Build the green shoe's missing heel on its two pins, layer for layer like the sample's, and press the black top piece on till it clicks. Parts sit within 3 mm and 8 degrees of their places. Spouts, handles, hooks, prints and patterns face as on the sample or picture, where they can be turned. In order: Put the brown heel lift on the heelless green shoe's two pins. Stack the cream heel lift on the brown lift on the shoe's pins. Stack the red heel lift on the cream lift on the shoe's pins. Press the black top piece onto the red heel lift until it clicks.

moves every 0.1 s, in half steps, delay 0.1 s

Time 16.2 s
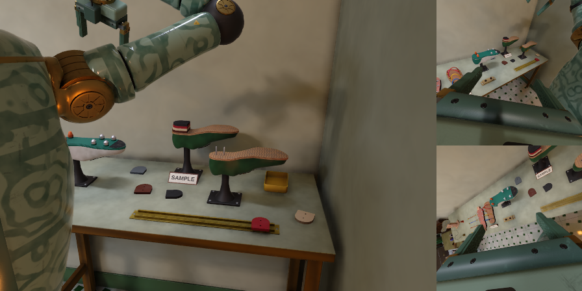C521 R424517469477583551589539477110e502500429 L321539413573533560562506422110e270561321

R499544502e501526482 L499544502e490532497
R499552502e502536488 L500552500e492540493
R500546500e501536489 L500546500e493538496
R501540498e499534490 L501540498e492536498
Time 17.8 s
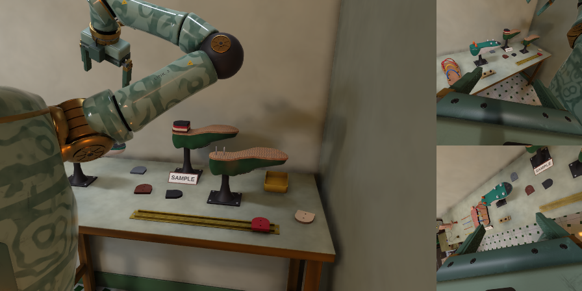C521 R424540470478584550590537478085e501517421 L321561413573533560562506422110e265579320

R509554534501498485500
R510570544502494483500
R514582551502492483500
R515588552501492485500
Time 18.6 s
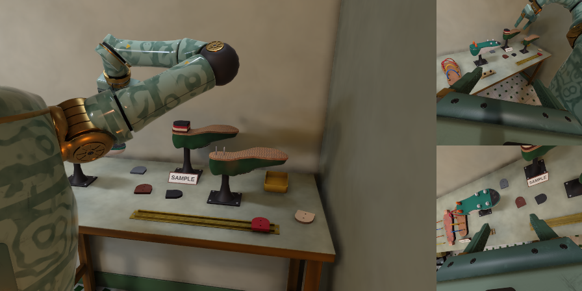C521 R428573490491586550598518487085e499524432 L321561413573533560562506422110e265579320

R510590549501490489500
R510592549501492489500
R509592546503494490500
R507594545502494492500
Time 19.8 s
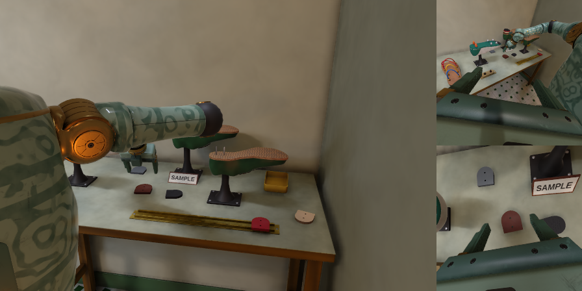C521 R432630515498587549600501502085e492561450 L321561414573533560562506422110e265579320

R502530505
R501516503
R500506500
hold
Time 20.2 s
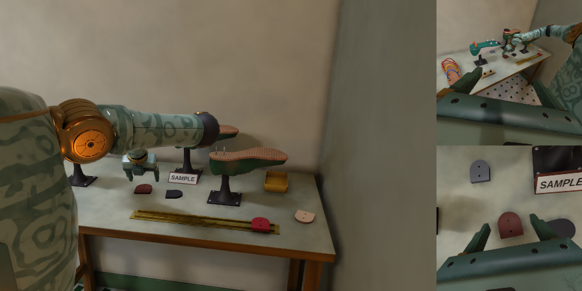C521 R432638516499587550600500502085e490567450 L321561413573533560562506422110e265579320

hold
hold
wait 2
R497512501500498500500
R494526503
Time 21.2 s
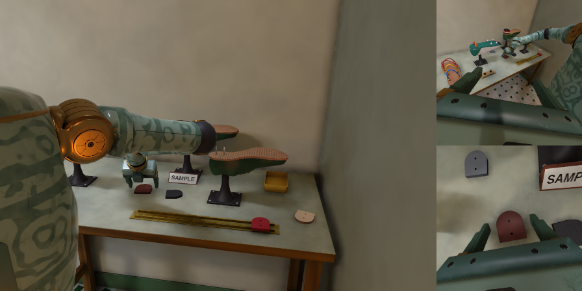C521 R431646517498587550600500503085e488573450 L321561413573533560562506422110e265579320

R501510498
R500504500
hold
hold
hold
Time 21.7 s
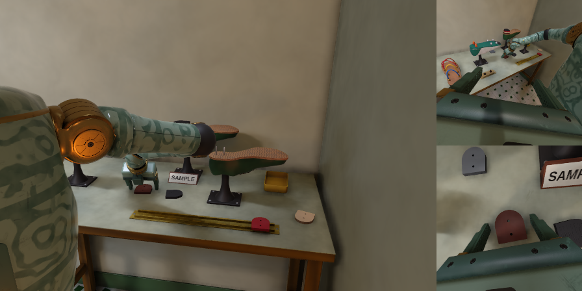C521 R431647517499587550600500503085e488574450 L321561413573533560562506422110e265579320

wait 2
R500504500499500502460
R500504500499500502460
R498504499499498502460
R496504500499498502460
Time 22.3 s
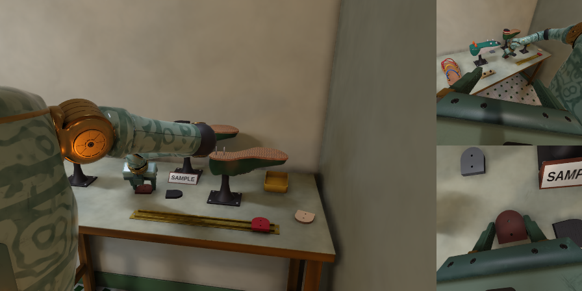C521 R432647517499587550600500503060e488573450 L322561413573533560562506422110e265579320

R496504500499500502490
R498504499499500502490
R498496499499498502490
R500482500
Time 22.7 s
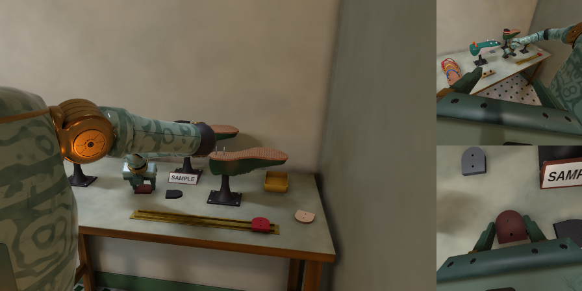C521 R431647517498587550600500503060e488573450 L321561413573533560562506422110e265579320

R506462506500496500500
R512442511498490499500
R522428519496480500500
R535420528493470501500
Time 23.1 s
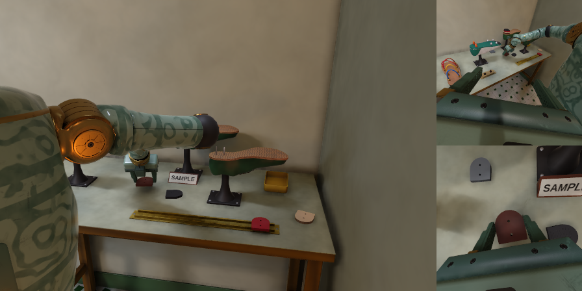C521 R433638519495587548600500509060e490567450 L321561413573533560562506422110e265579320

R545418531493466501500
R548422528494464499500
R548430524495462497500
R550436518495462497500
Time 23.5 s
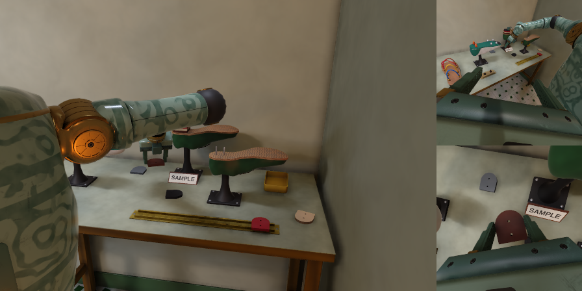C521 R443622525485590541594500534060e494550449 L321561413573533560562506422110e265579320

R553438511495464497500
R555438503496462498500e510464482
R556438494498462499500e510462478
R561440483499462497500
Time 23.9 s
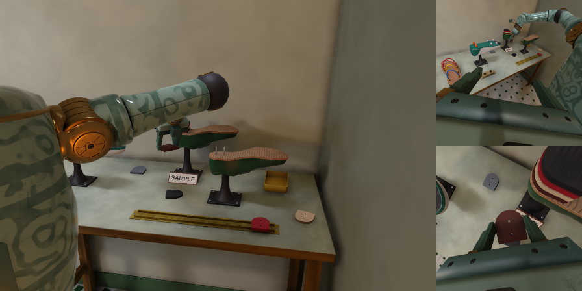C521 R454608527476591532581500559060e496540445 L321561414573533560562506422110e265579320

R565446472501462498500
R571444466502462501500
R577450458502462501500
R583456452501462503500
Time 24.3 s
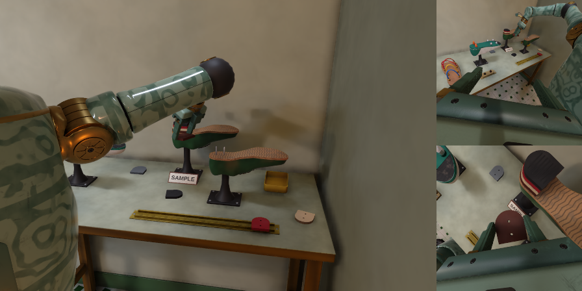C521 R471595521467591524558500581060e499529436 L321561413573533560562506422110e265579320

R588462447503462504500
R590470447504462505500
R592480448503464506500
R595488447502464505500
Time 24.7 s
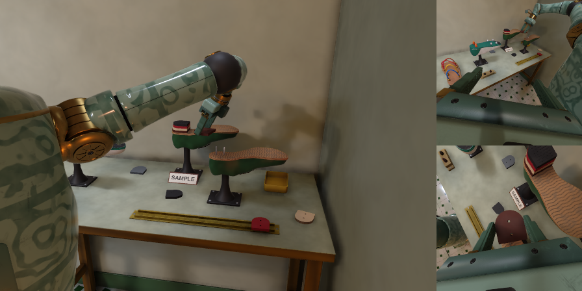C521 R488589511458589517537500593060e502527431 L321561413573533560562506422110e265579320

R587502454500468504500
R570514463501474503500
R548524474499482502500
R526526485
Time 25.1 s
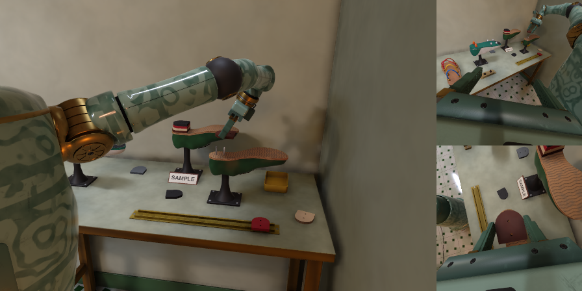C521 R506590502450586509517500599060e502531432 L321561413573533560562506422110e265579320

R511522492498496499500
R504512497
R501506498
hold
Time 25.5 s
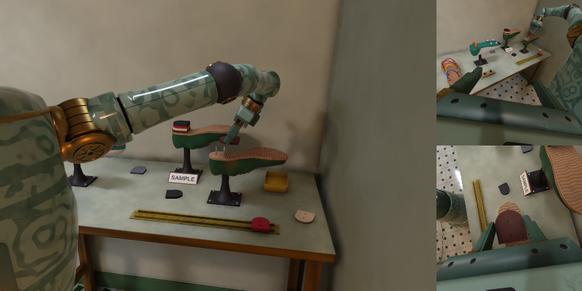C521 R507593502450587507515500599060e502533433 L321561413573533560562506422110e265579320

hold
R500498500
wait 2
R486500501
R471502503500498500500
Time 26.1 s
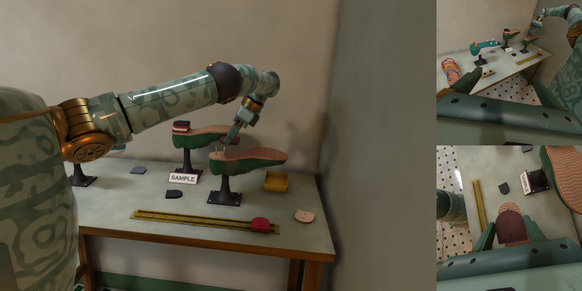C521 R506593502451587507515500599060e502532433 L321561413573533560562506422110e265579320

R467506502
R469508503
R478510504
R486512501
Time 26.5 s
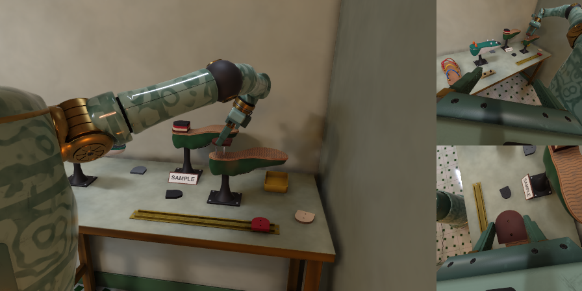C521 R500595503451587507514500599060e503531431 L321561413573533560562506422110e265579320

R494512499
R498510499
R500510500
R500508500
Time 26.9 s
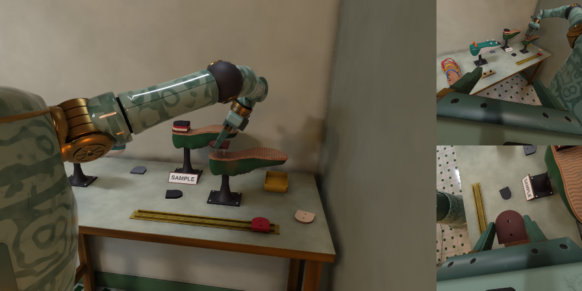C521 R499598503451587507514500599060e503532431 L321561413573533560562506422110e265579320

R500508500
R500508500
hold
R501502498
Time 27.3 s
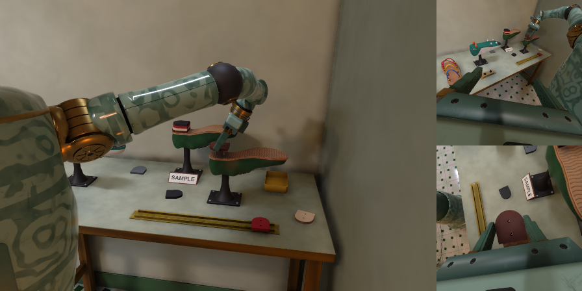C521 R499599503451587507514500599060e503533432 L321561413573533560562506422110e265579320

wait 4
R499498497
hold
hold
R499506497
R499514497
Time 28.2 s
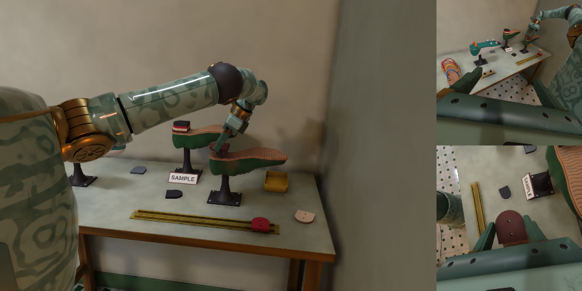C521 R499599503451587507514500599060e503533432 L321561414573533560562506422110e265579320

R501522498
R501524498
R501520498
R501514498
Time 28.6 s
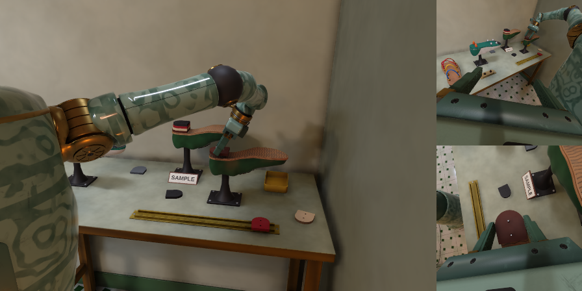C521 R499604503450587507514500599060e503535433 L321561414573533560562506422110e265579320

hold
R501502498
hold
hold
R499502497500498500523
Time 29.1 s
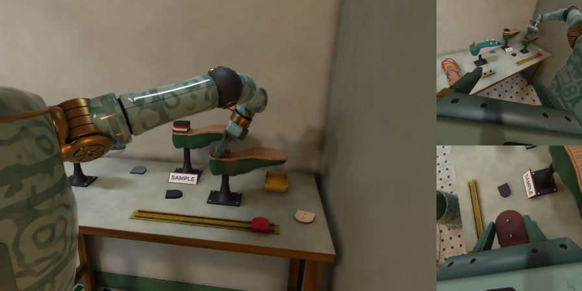C521 R499605503450587507514500599060e503535433 L321561413573533560562506422110e265579320

hold
hold
hold
R503492499500502500500
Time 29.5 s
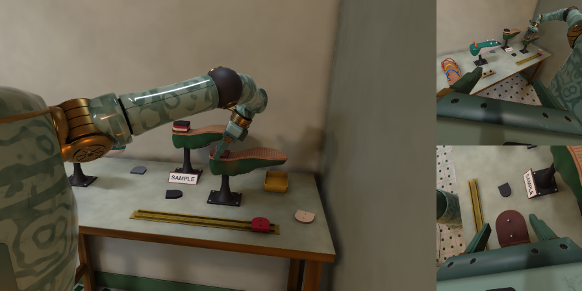C521 R498606502450586506513500599083e503535433 L321561413573533560562506422110e265579320

R503478499
R509460496500506500500
R521444491500514500500
R535440485500522500500
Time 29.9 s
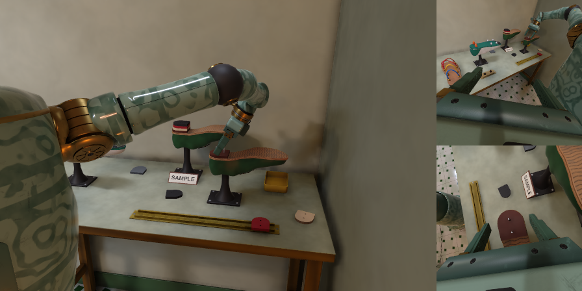C521 R500600502451587508517500599083e503533432 L321561414573533560562506422110e265579320

R550442479502530501500
R559452475501536503500
R562462474501538503500
R561474476499538502500
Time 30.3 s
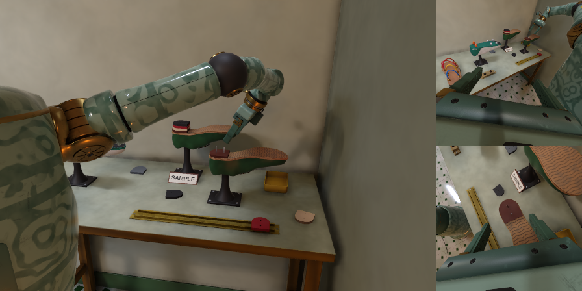C521 R511588498453586520539500592083e504527424 L321561413573533560562506422110e265579320

R562482474499538502500
R563490473502540501500
R564496471502540501500
R562504470501538503500
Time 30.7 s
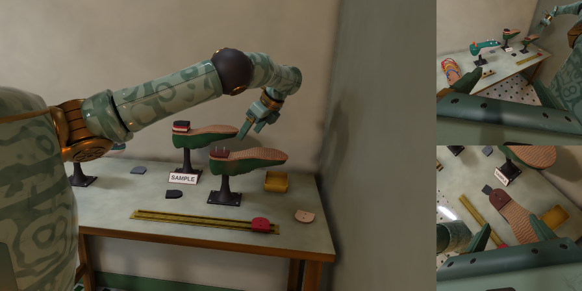C521 R526585492462586534567500574083e507524414 L321561413573533560562506422110e265579320

R562514470501538503500
R563524468504538502500
R562534465504538502500
R560544464505538503500
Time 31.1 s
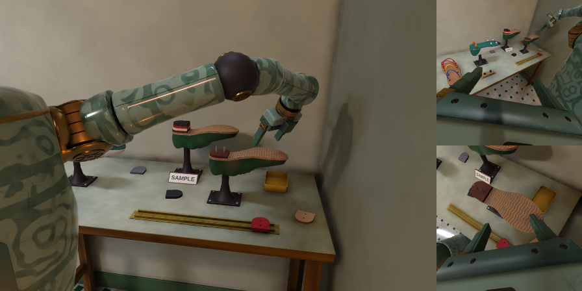C521 R538589487470585544583500556083e508526408 L321561413573533560562506422110e265579320

R557552467505538503500
R553556470505538503500
R550560470505538503500
R545562472506538501500
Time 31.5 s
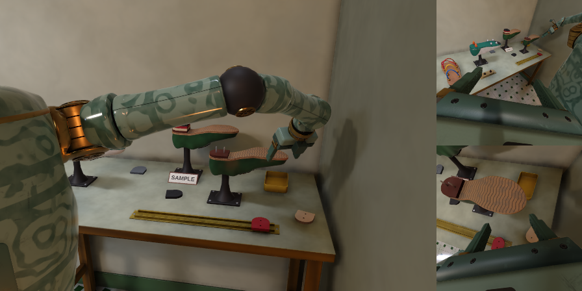C521 R550600480482582554595501530083e511531401 L321561413573533560562506422110e265579320

R543560475506538501500
R539556478506538501500
R537554482507538499500
R535554485505538498500
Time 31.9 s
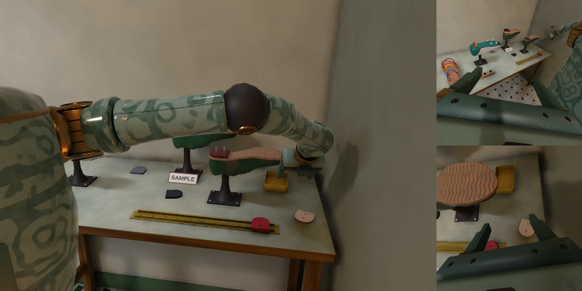C521 R558613476498579562600501503083e512538396 L321561413573533560562506422110e265579320

R533552486505538498500
R530554487505538498500
R532558488505538498500
R527560492505534498500
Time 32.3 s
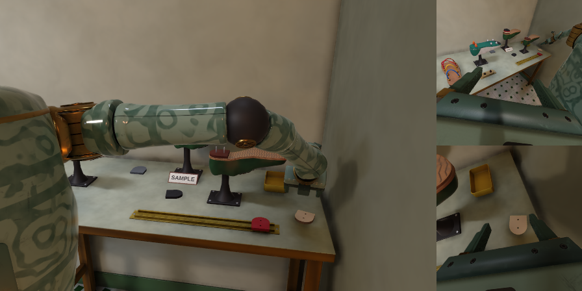C521 R566624473516575564597501475083e513544393 L321561413573533560562506422110e265579320

R522560494504528497500
R514550496501520498500
R506538497501512498500
R501524498
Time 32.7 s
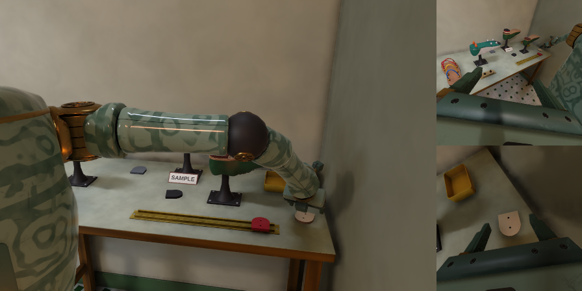C521 R570636473529573562590501457083e513552396 L321561413573533560562506422110e265579320

R501510498
R501504498
hold
hold
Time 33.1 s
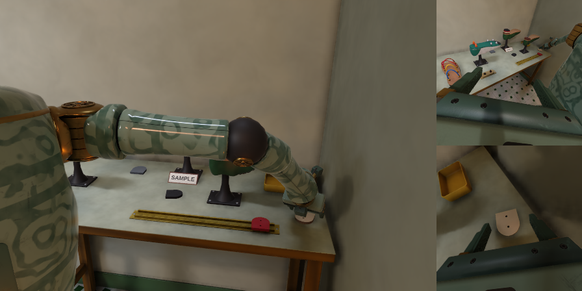C521 R570638472530573562590500457083e513555396 L321561413573533560562506422110e265579320

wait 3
R500504513
R500510525500498500500
R501520523499496502500
R501528512
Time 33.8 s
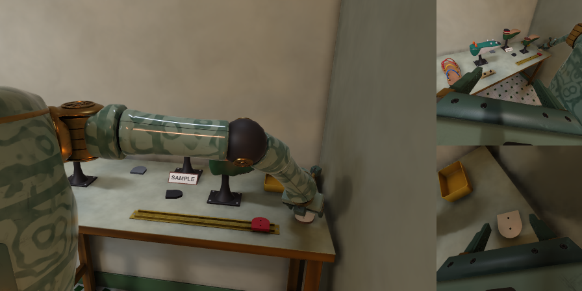C521 R570640476529573562591500458083e513558400 L321561413573533560562506422110e265579320

R500524504
R499518502
R498510499
hold
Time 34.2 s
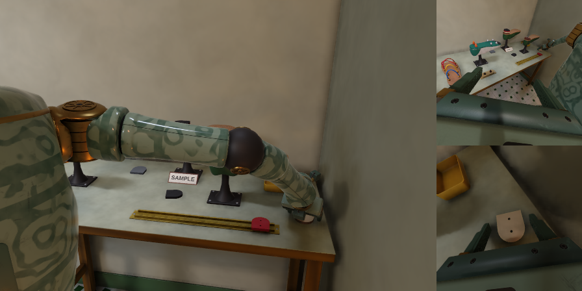C521 R570645477528573562591501458083e512562401 L321561413573533560562506422110e265579320

R501500498
hold
hold
R500500500500500500460
R500500500500500500460
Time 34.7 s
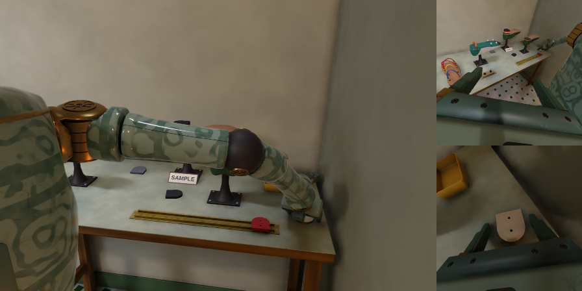C521 R570645477528573562591500458080e512562401 L321561413573533560562506422110e265579320

R500500500500500500460
R500500500500500500460
R500496500500500500490
R498484499500502500490
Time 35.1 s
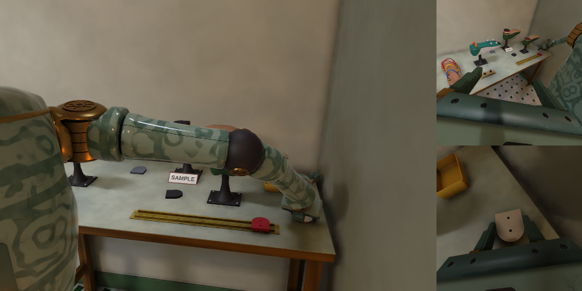C521 R570645477528573562591500458057e512562401 L321561413573533560562506422110e265579320

R494468499501504498490
R483450498503510499500
R468436496504518497500
R448428495505526496500
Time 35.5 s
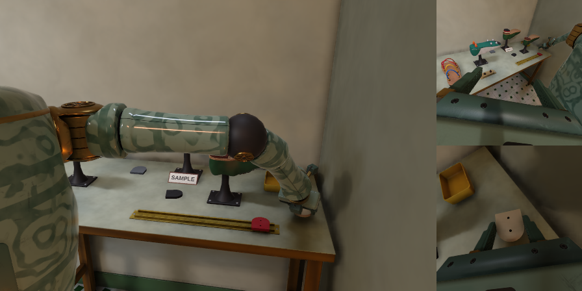C521 R566636476534572560587500451057e513548400 L322561413573533560562506422110e265579320

R432424495507534495500
R423430495507538495500
R420438493506538497500
R420444493505538496500
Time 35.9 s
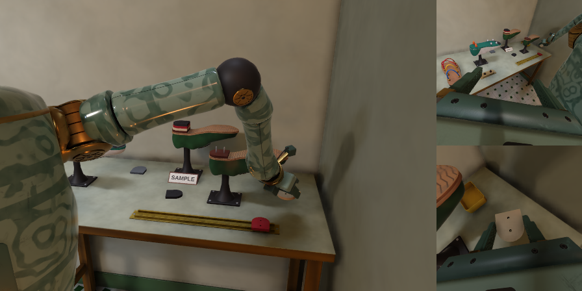C521 R550622474551569552571500430057e507523407 L321561414573533560562506422110e265579320

R418446492505538496500e471444525
R413448492503538495500e476458519
R411448493502538496500e479468523
R407444495502540496500e479472527
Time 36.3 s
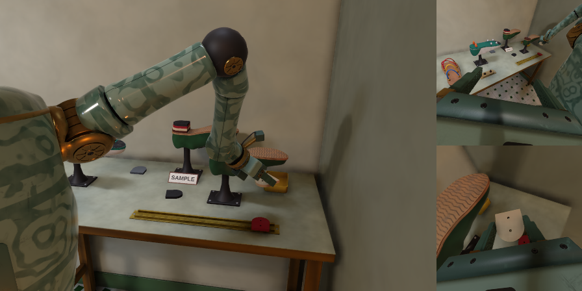C521 R534612472564566539552500415057e503514411 L321561413573533560562506422110e265579320

R405442499501538498500e477478533
R407442511500536500500e478484540
R411444525499536502500e478490549
R425448550499536506500
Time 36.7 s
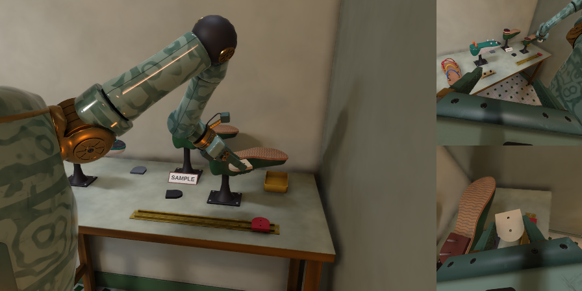C521 R514599472574565520526500404057e498509417 L321561413573533560562506422110e265579320

R443454576499534511500
R460464594500532513500
R473474599502532513500e484544576
R485492590503526511500
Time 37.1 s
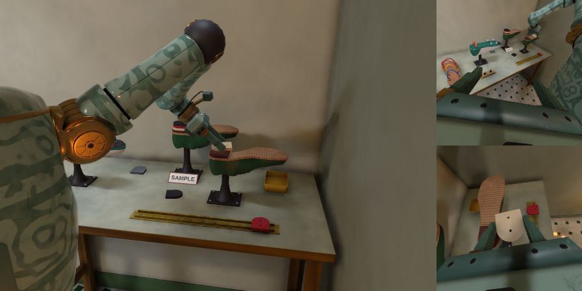C521 R503590491571570497497499400057e491513436 L321561413573533560562506422110e265579320

R495508572502520508500
R500518546502512505500
R502520522
R502512508
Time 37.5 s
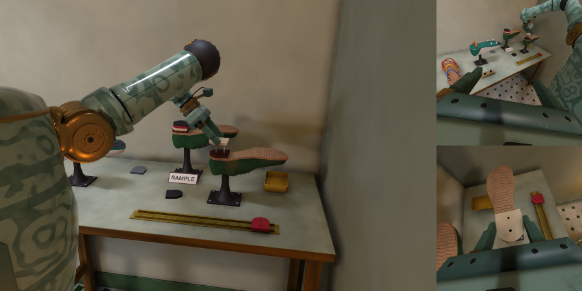C521 R502593501567573490487499401057e490521444 L321561414573533560562506422110e265579320

R502504501503500499500
R500502500
R500500500
hold
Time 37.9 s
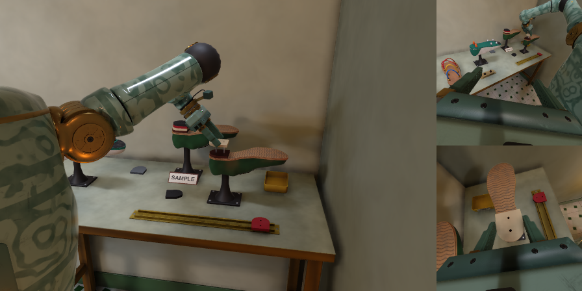C521 R502595502568573491487500401057e490523445 L321561413573533560562506422110e265579320

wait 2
R503502504
R505506507
R505508507
R503508504
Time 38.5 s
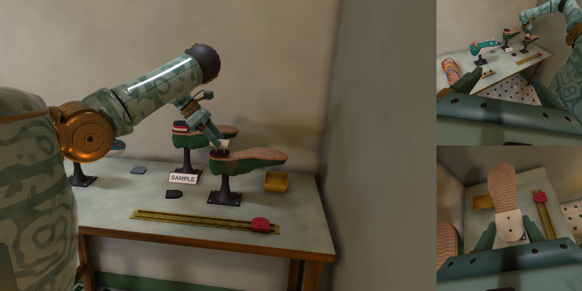C521 R503595502568573491487500401057e490524446 L321561413573533560562506422110e265579320

R500508500
R500508500
R500508500
R501508498
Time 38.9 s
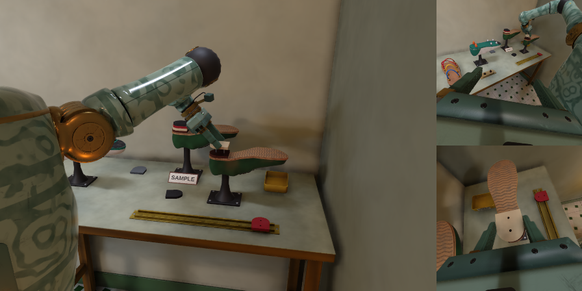C521 R503597503568573491487500401057e490526446 L321561413573533560562506422110e265579320

hold
R500502500
hold
hold
